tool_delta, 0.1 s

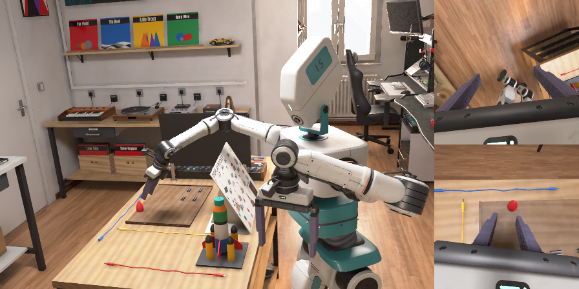R -369 778 1743, -45 87 21, 41 -1 91, 45. L 142 607 971, 0 100 1, -88 0 48, 128. Base. Camera 890, -2 31 95, 100 7 0

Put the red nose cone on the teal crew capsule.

R516513541500500501500 L500500500 B500500500
